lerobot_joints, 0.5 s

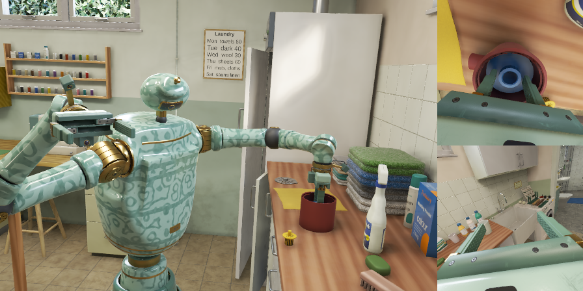R joints -25 73 94 138 -145 92 12, 376 -489 423, 95 -29 -7, -30 -96 1, 110. L joints 101 45 -87 80 -128 115 23, 573 301 88, 0 -1 -100, 44 -90 1, 55. Torso joints 287. Base. Camera 928 -932 558, -53 82 -22, 84 55 4
{"right_j1.pos": -25.4, "right_j2.pos": 72.7, "right_j3.pos": 94.2, "right_j4.pos": 137.6, "right_j5.pos": -145.1, "right_j6.pos": 91.6, "right_j7.pos": 11.8, "right_grip.pos": 100, "left_j1.pos": 100.9, "left_j2.pos": 45.2, "left_j3.pos": -86.7, "left_j4.pos": 79.7, "left_j5.pos": -127.6, "left_j6.pos": 115.4, "left_j7.pos": 22.6, "left_grip.pos": 50, "t1.pos": 287.2, "forward.pos": 0.0, "left.pos": 0.0, "turn_left.pos": 0.0}

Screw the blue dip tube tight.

{"right_j1.pos": -25.4, "right_j2.pos": 72.7, "right_j3.pos": 94.2, "right_j4.pos": 137.7, "right_j5.pos": -145.1, "right_j6.pos": 91.5, "right_j7.pos": 11.9, "right_grip.pos": 100, "left_j1.pos": 96.0, "left_j2.pos": 44.4, "left_j3.pos": -78.8, "left_j4.pos": 79.3, "left_j5.pos": -135.6, "left_j6.pos": 121.7, "left_j7.pos": 81.4, "left_grip.pos": 50, "t1.pos": 287.1, "forward.pos": 0.0, "left.pos": 0.0, "turn_left.pos": 0.0}
